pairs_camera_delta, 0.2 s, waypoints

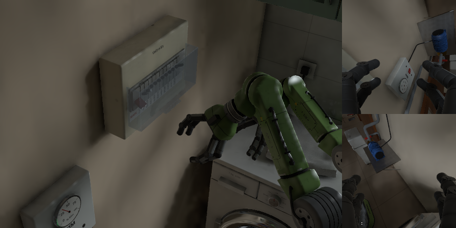R 240 98 1524, -67 73 10, -43 -50 75, 126, tips 18 -74 147, 18 74 147, -18 74 147, -18 -74 147. L 57 83 1186, -64 55 54, 38 83 -40, 73, tips 18 48 147, 18 -41 147, -18 -41 147, -18 41 147. Camera 2103, 2 -80 -61

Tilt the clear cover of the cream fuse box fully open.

R: position x=+0 y=+0 z=+0 rotation rx=+0.1 ry=+0.0 rz=+0.1 | L: position x=-2 y=-9 z=+6 rotation rx=-13.4 ry=-1.8 rz=+15.1 grip=-11 thumb thumb_x=+0 thumb_y=-9 thumb_z=+0 index index_x=+0 index_y=+4 index_z=+0 middle middle_x=+0 middle_y=+4 middle_z=+0 ring ring_x=+0 ring_y=-4 ring_z=+0
